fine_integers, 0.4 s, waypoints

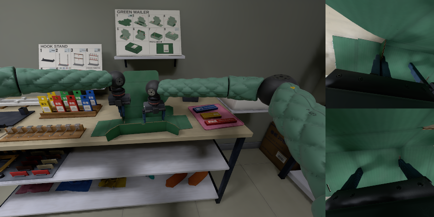R 816 -8 16, 13 3 -99, 21 -98 0, 102. L 824 174 56, 3 0 -100, 3 -100 1, 3. Base. Head -5 29. Camera 147 -6 459, 87 -7 -48, -8 -100 0
81607,-794,1570,-31003,-3312,-2135,10231,82381,17395,5649,31360,439,489,289,0,0,0,-812,4996

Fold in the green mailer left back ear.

82105,-834,1570,-31218,-1487,-2220,6231,81966,17228,849,31391,157,-14,29,0,-19,-7,-815,4992
